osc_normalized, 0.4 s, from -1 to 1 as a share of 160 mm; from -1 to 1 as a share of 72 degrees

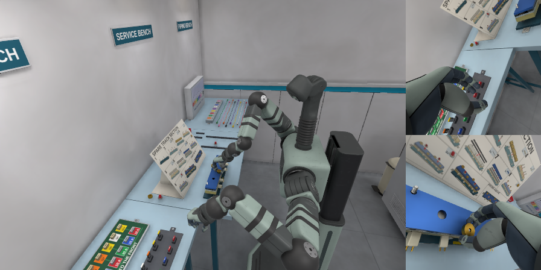R 440 -47 87, -1 0 -100, 85 -53 0, 23, tips 13 21 105, 20 57 105, 5 56 106, -8 36 47. L 428 374 152, 0 0 -100, -90 43 0, 24, tips 13 -21 104, 19 -57 105, 5 -57 105, -8 -34 55. Base. Camera 234 893 842, 26 -84 -48, -96 -26 -6

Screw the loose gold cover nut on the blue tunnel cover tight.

[-0.004, -0.002, -0.004, 0.003, 0.001, 0.650, 0.24, -0.001, -0.013, -0.003, 0.000, 0.012, 0.000, 0.000, 0.022, -0.001, 0.000, -0.008, 0.042, 0.002, -0.003, 0.000, 0.000, 0.000, 0.000, 0.41, 0.000, 0.000, 0.000, 0.000, 0.000, 0.000, 0.000, 0.000, 0.000, 0.000, 0.000, 0.000, 0.000, 0.000, 0.000]
